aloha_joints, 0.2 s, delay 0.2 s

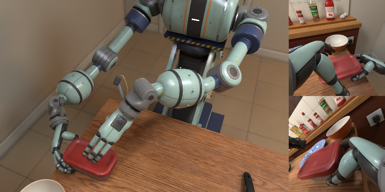R joints 57 19 -17 39 90 -54 9, 779 -190 26, 7 94 -33, 99 -10 -7, 86, tips 15 -2 124, 24 97 125, 6 100 125, -11 40 66. L joints 80 -4 -57 48 49 -59 54, 743 -124 120, 2 -50 -86, -100 1 -3, 96, tips 15 20 119, 21 -113 120, 4 -114 121, -13 -114 117. Torso joints 296. Camera 1111 190 778, -65 -28 -71, -40 92 0
[1.397, -0.066, -0.991, 0.830, 0.863, -1.029, 0.942, 1.00, 0.015, 0.020, 0.119, 0.021, -0.113, 0.120, 0.004, -0.114, 0.121, -0.013, -0.114, 0.117, 0.998, 0.325, -0.296, 0.674, 1.567, -0.950, 0.150, 0.89, 0.015, -0.002, 0.124, 0.024, 0.097, 0.125, 0.006, 0.100, 0.125, -0.011, 0.040, 0.066, 0.296]

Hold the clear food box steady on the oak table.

[1.398, -0.068, -0.991, 0.826, 0.864, -1.028, 0.940, 1.00, 0.015, 0.020, 0.119, 0.021, -0.113, 0.120, 0.004, -0.114, 0.121, -0.013, -0.115, 0.117, 0.999, 0.324, -0.294, 0.667, 1.570, -0.951, 0.146, 0.72, 0.015, 0.007, 0.124, 0.024, 0.089, 0.125, 0.006, 0.092, 0.125, -0.010, 0.040, 0.066, 0.296]
